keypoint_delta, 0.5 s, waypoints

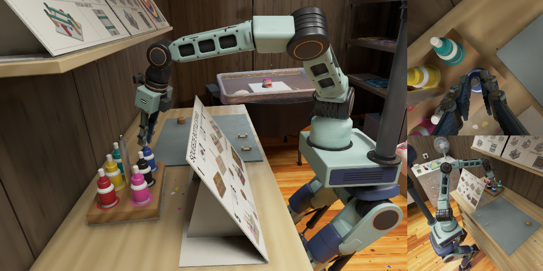R -208 340 783, -34 92 17, 45 0 89, 17. Base. Camera 1342, -3 40 92, 100 7 0

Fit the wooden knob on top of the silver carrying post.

R500489500500500495504500504 B500500500
